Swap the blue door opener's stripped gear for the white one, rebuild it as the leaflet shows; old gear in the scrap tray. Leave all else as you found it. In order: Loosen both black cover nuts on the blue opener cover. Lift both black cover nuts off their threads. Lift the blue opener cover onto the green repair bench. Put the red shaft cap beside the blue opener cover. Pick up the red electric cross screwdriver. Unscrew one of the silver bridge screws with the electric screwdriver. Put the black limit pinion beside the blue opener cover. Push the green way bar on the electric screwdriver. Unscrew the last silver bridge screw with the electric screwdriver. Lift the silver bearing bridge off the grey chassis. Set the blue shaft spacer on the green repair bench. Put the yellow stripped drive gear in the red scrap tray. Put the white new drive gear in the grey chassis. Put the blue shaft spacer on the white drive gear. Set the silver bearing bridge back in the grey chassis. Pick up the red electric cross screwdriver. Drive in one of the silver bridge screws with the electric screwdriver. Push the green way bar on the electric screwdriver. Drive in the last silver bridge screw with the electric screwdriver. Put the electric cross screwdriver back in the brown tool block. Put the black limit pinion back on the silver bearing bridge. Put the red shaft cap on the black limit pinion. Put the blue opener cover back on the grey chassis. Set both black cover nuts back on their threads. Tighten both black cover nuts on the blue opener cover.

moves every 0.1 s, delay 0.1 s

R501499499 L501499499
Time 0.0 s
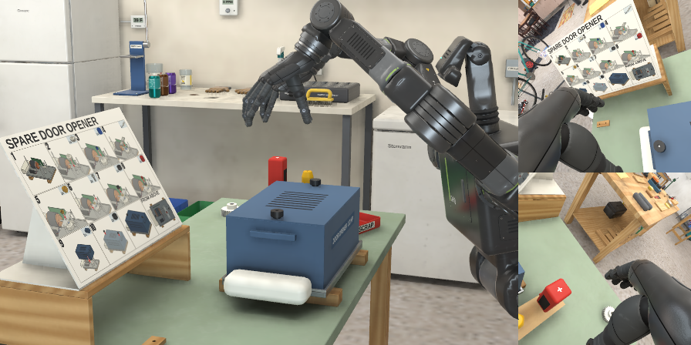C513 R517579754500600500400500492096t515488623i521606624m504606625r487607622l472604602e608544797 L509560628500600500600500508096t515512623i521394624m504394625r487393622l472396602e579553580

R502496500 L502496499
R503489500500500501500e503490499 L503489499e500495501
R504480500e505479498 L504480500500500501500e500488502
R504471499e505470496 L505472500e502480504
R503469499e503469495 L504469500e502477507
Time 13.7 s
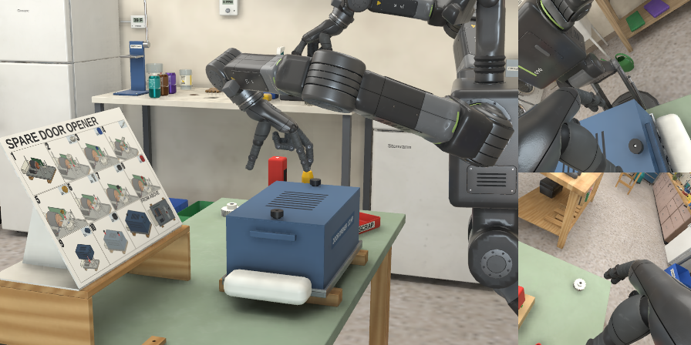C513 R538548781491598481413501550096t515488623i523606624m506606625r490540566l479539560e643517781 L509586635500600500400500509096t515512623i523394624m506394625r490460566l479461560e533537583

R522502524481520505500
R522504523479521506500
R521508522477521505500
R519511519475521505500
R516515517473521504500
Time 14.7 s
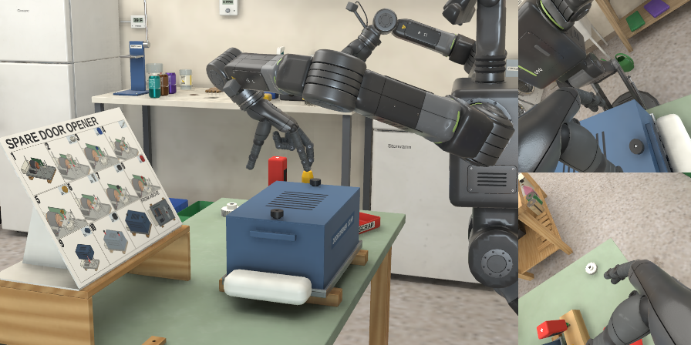C513 R550558795449553432457553573096t515488623i523606624m506606625r490540566l479539560e657550793 L510586635500600500400500509096t515512623i523394624m506394625r490460566l479461560e533537583

R480524479463512495500e481541511
R474523469461511492500e473541510
R469523460459509487500e466537509 Le500501500
R465521451458507483500e459533507
R462518442458505478500e452524505
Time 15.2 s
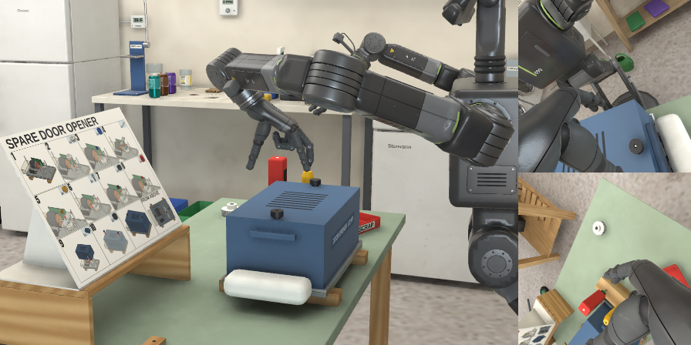C513 R541568784440517422476589538096t515488623i523606624m506606625r490540566l479539560e648566797 L509586635500600500400500509096t515512623i523394624m506394625r490460566l479461560e533537583

R463517435460504473500e450519502
R468513433465503470500e450511499
R473510430470501467500e450503497
R479508429475500464500e451494495
R485507429481500462500e450489492
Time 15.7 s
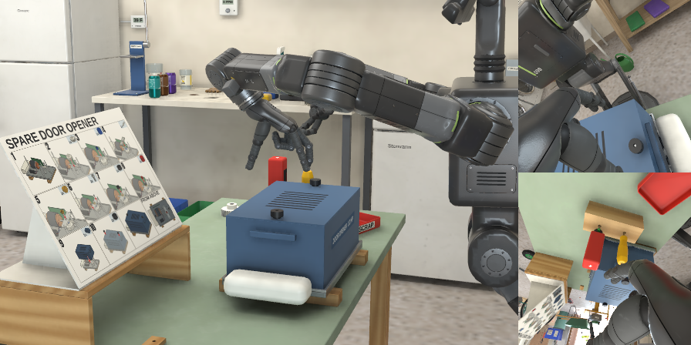C513 R523575750436497423527593474096t515488623i523606624m506606625r490540566l479539560e620573797 L509586635500600500400500509096t515512623i523394624m506394625r490460566l479461560e532538583

R490506431486500460500e451484489
R496507434492500460500e454479487
R501507439496501459500e455473484
R505507446502503460500e459470482
R509507453506505461500e465466481
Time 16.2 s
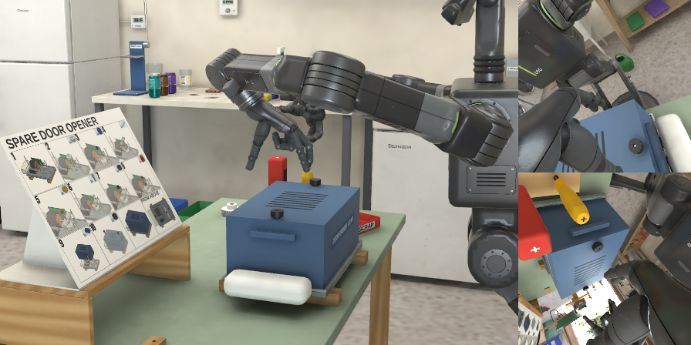C513 R520579721441522422573556460096t515488623i523606624m506606625r490540566l479539560e602565792 L509586635500600500400500509096t515512623i523394624m506394625r490460566l479461560e533537583

R511508460510507463500e469464479 Le500501500
R512506468512509465500e475461478
R513506475514510467500e477461476
R513506482516512469500e482462476
R512504488517514472500e486461475
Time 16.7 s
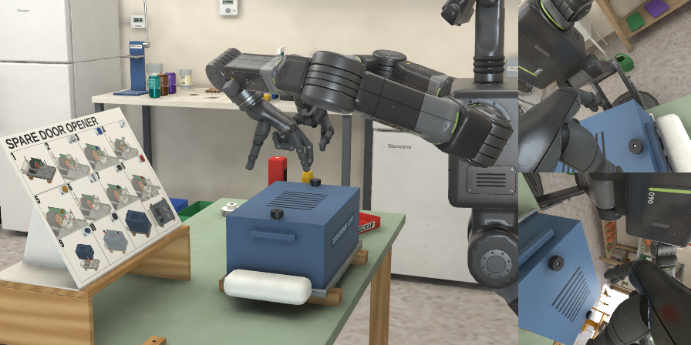C513 R525585704459566437588512455096t515488623i523606624m506606625r490540566l479539560e587547781 L509586635500600500400500509096t515512623i523394624m506394625r490460566l479461560e533537583

R511503493518515475500e490464476
R510501497518516478500e493466476 L502499500
R509500500517516480500e495469477
R508498502516516483500e497472478
R507497504515515486500e499474480
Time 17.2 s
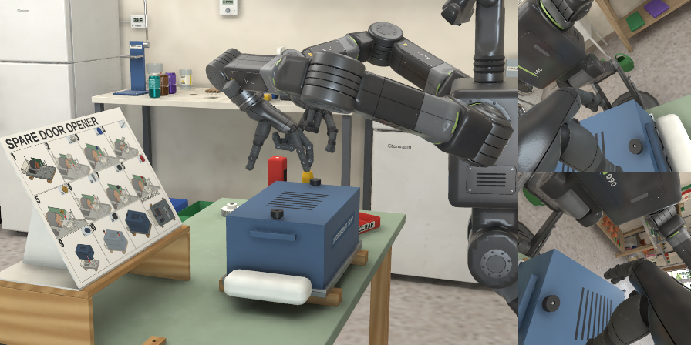C513 R531588702482594471573493432096t515488623i523606624m506606625r490540566l479539560e583527768 L509586635500600500400500509096t515512623i523394624m506394625r490460566l479461560e533537583

R506497505514515488500e500477481
R504496505512514490500e501480483 L501499500
R504496505510512492500e502483485
R503496504508510494500e502486488
R503496504506508495500e501490490
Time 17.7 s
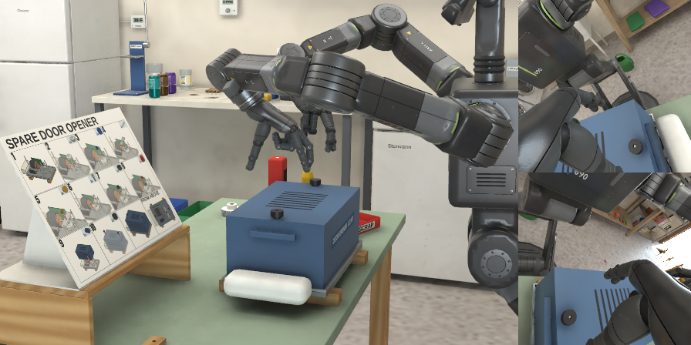C513 R533587705495600493556497417096t515488623i523606624m506606625r490540566l479539560e583519761 L509586635500600500400500509096t515512623i523394624m506394625r490460566l479461560e533537583

R502497503504506497500e501493493
R502498502503503498500
hold
hold
hold
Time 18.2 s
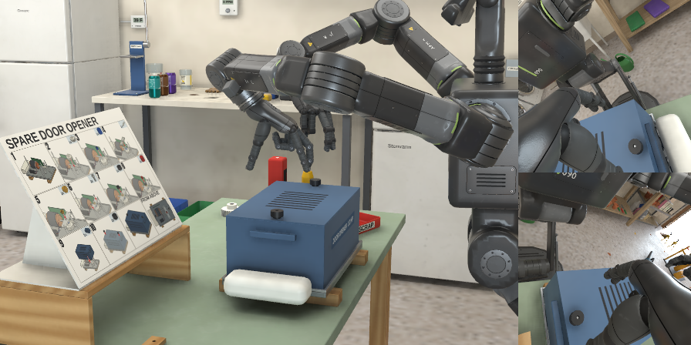C513 R534586706500600500548500412096t515488623i523606624m506606625r490540566l479539560e584516758 L509586635500600500400500509096t515512623i523394624m506394625r490460566l479461560e533537583

hold
hold
R502498500
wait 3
R501504501t500503501i500494501m500497500 L501504500t500497501i500506501m500503500
R501508501t500508501i500489501m500492500e497508506 L502509500t500492501i500511501m500508500
R502512501t500512501i501486501m500488500e496512509 L502512500t500488501i501514501m500512500
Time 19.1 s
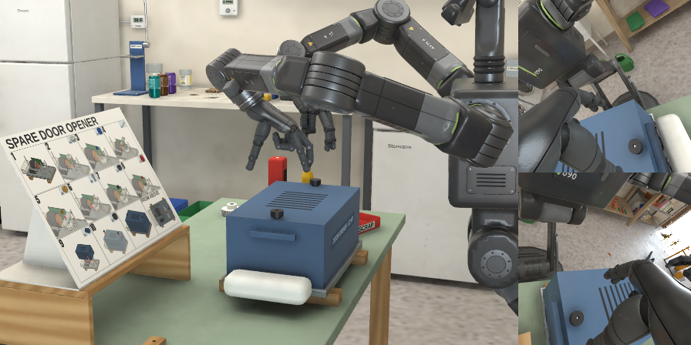C513 R534586706500600500548500412096t515488623i523604625m506606625r490540566l479539560e584516758 L509586635500600500400500509096t515512623i523396625m506394625r490460566l479461560e533538583

R501512500t500512500i501488500m500488500e496512509 L501511500t500488500i501512500m500512500
R501512500t500511500i500489500m500488500e496511507 L501511500t500489500i500511500m500512500
R501512500t500512500i500489500m500488500e496511506 L501512500t500488500i500511500m500512500
R502512500t500514500i500488500m500488500e496511506 L502513500t500486500i500512500m500512500
R501511500t500512500i500488500m500488500e497510506 L501512500t500488500i500512500m500512500
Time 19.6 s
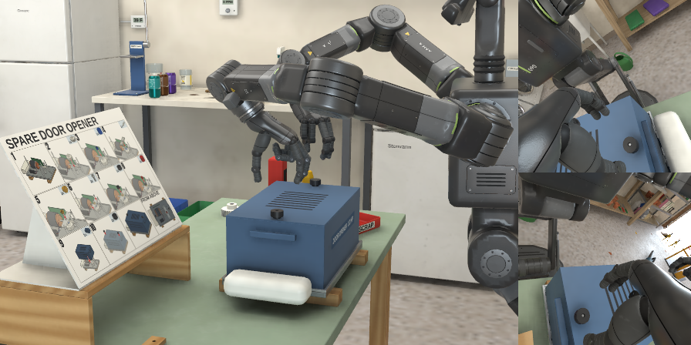C513 R534593706500600500548500412064t515506624i524584626m506587625r490540566l479539560e582521762 L510593635500600500400500509064t515494624i524416626m506413625r490460566l479461560e532540582

R501511500500500501500t500511500i500495500m500488500e496511506 L501511500t500489500i500505500m500512500
R501512500t500504500i500495500m500495500e496512506 L501512500t500496500i500505500m500505500
R501512500t500502500m500496500e497513507 L501512500t500498500m500504500
R501511501t500499500i500499500m500499500e497512506 L501511500t500501500i500501500m501500500
R502507500t500506499i499496499m500495499r500500499l500500499 Lt500494499i499504499m500505499r500499499l500500499
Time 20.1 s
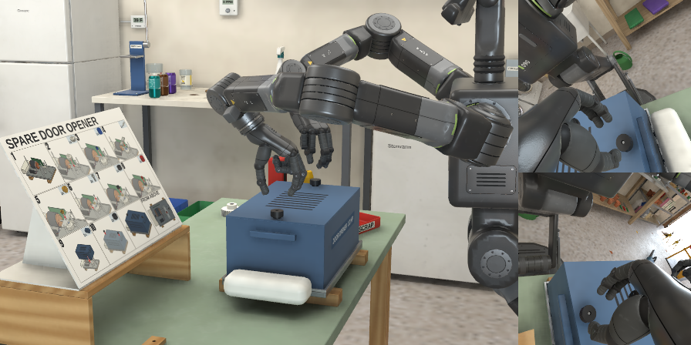C513 R534599706500600500548500412038t515519624i524572626m506573625r490540566l479539560e580528765 L510600635500600500400500509038t515481624i524428626m506427625r490460566l479461560e531543582

Rt500502500i500500499m500499500r500501500 L502502500t500498500i500500499m500501500r500499500
Rt500506499i500497499m500497499r500500499 L502499500t500494499i500503499m500503499r500500499
Rt500500501i500502500m500501500r500500501 Lt500500501i500498500m500499500r499500500
hold
Ri500502501 Li500498501
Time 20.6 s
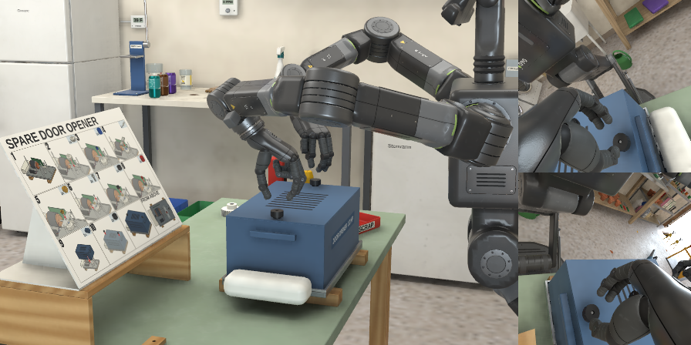C513 R534601706500600500548500412034t515523625i523572625m506571625r490540566l479539559e580528766 L510601635500600500400500509034t515477625i523428625m506429625r490460566l479461559e531544582

Rt500499500 L501499501t500501500
L501499502
Lr501500500
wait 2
R500507499e496510503 L500511498
R499515498e493517505 L498521497
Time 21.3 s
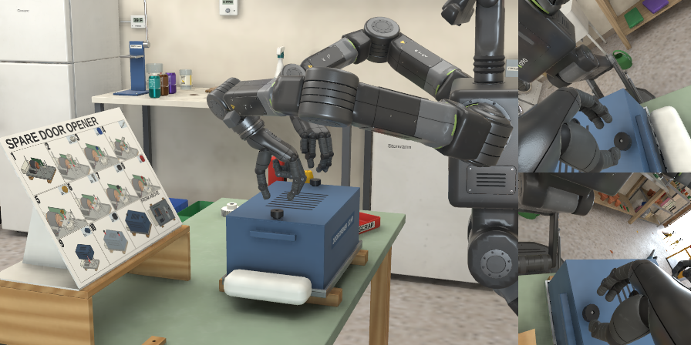C513 R534601706500600500548500412034t515522625i524572626m506571625r490540567l479539559e580529766 L510601635500600500400500509034t515478625i524428626m506429625r491460566l479461559e531544582

R499519499 L498525497
R499516500 L499518499t500496500i500503500m500502501
R500513500 L501510500t500491500i500509500m500507501
R502510499t500504500i500497500m500498501 L502503500t500491500i500509500m500509500
R502505499t500509500i500491500m500493501 Lt500492498i500504499m500504498
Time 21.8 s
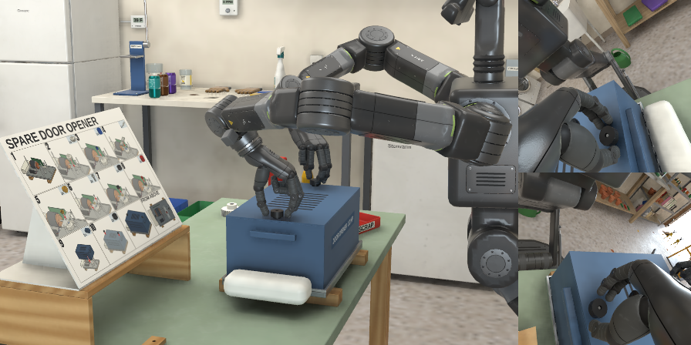C513 R533609706500600500548500412034t515522625i524572626m506571625r490540567l479539559e577535767 L509610635500600500400500509025t515473625i524434626m506433626r491460566l479461559e530548582

R501502500t500509500i500491500m500491500 Lt501483495i499506498m500506497r500500497l500499498
Rt500508498i500496499m500496498r500500499 Lt503473490i498511496m500509495l501500497
Rt501517495i499494498m500495497r500500497l500501498 Lt503472489m500510496l501500497
Rt502526490i498489496m500490495l501500497 Li498513496m499512496r500500497l501500498
R502499500499497500500t503526490i498487496r500500497l501501497 L503498500500496500500t502473490l500500498
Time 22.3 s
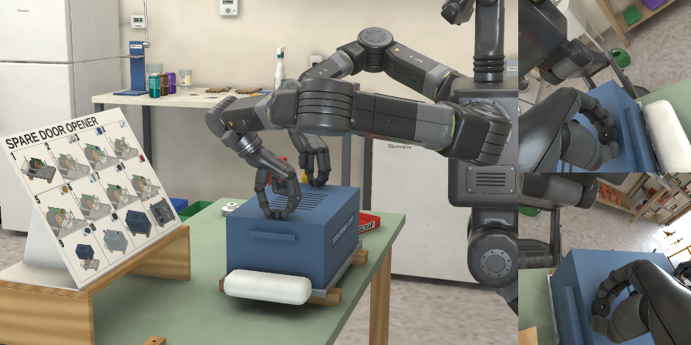C513 R533610706500600500548500412020t515530624i524565625m506565625r490540565l478539558e577535767 L508610634500600500400500509019t516470624i523436625m506435624r491460563l479461556e530548582

R502499500500479500500t503526490i498485495m499488495r500500497l501501498 L503498500500478500500r499500497l500500498e506498486
R502498499500459500500r500500497l500500498 L502498501500457500500r499500497l500500498
R502498499501445500500m500487495r500500497l500500498 L502498500501442500500e517499461
R502498499500442500500r500500497l500500498 L502498500501438500500r500499497l500499498
R502499500500442500500e476504463 L502499500501438501500t500480493i499508497m501508497l500499498
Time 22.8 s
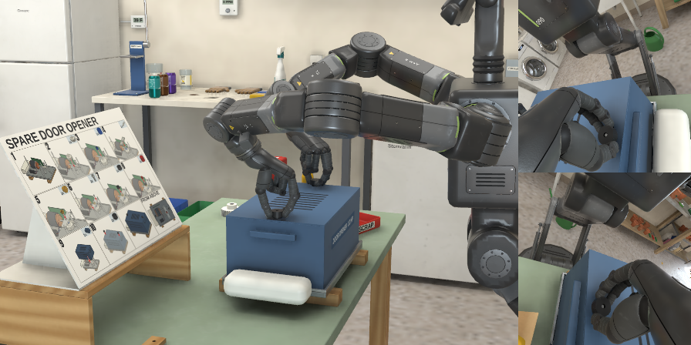C513 R533610706500600500581500441018t516531624i524564625m505564624r490540561l479540555e570538760 L509610634500600499407500464018t516470624i523437625m505436625r490460559l479461554e533548573

R502499501500442500500m500490496r500501497l500501498 L501499501500439500500e530508453
R502499501501442500500 L501498501500439500500t501477492i499510497m500510496r500499499l500499499
R502499501501443500500 L501499501500440500500t502475490i498512496m499512495e532499464
R502499501501447500500r500501499l500501499 L501499501500446501500t502478492i498511497m499511496r500498499l500499499
R502499502501451500500 L500498501500452501500t502476491i498512496m500513495
